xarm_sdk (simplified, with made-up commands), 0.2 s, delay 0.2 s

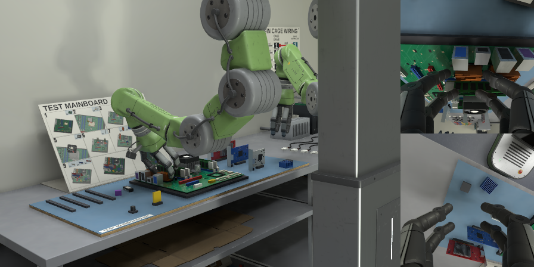R 392 -364 985, 11 5 -99, -44 90 -1, 46, tips 18 -31 147, 18 31 147, -18 31 147, -18 -31 147. L 489 78 920, 1 -50 -87, 100 1 0, 51, tips 19 32 146, 18 -35 146, -18 -22 144, -18 22 144. Base. Camera -613 969 1258, 72 -68 -16, -69 -72 -4
right.set_servo_cartesian([391.9, -364.3, 985.1, -179.7, 7.1, -153.6])
right.set_gripper_position(309)
right.move_thumb(18.5, -31.2, 146.7)
right.move_index(18.4, 30.7, 146.6)
right.move_middle(-18.4, 30.9, 146.8)
right.move_ring(-18.4, -30.8, 146.6)
left.set_servo_cartesian([488.8, 78.0, 919.9, 179.8, 30.0, 90.8])
left.set_gripper_position(343)
left.move_thumb(18.6, 32.1, 145.8)
left.move_index(18.4, -34.8, 145.9)
left.move_middle(-18.4, -22.3, 144.2)
left.move_ring(-18.4, 22.4, 144.1)
base.move(0.0, 0.0, 0.0)

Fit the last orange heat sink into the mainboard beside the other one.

right.set_servo_cartesian([366.7, -351.0, 980.9, -179.9, 11.6, -193.6])
right.set_gripper_position(311)
right.move_thumb(18.5, -31.1, 146.9)
right.move_index(18.4, 31.0, 146.7)
right.move_middle(-18.4, 31.2, 146.9)
right.move_ring(-18.4, -30.7, 146.8)
left.set_servo_cartesian([490.9, 78.2, 935.3, 179.6, 29.9, 90.5])
left.set_gripper_position(405)
left.move_thumb(18.2, 42.5, 146.8)
left.move_index(18.4, -33.6, 146.4)
left.move_middle(-18.4, -32.6, 146.6)
left.move_ring(-18.4, 32.0, 146.5)
base.move(0.1, 0.1, 0.0)
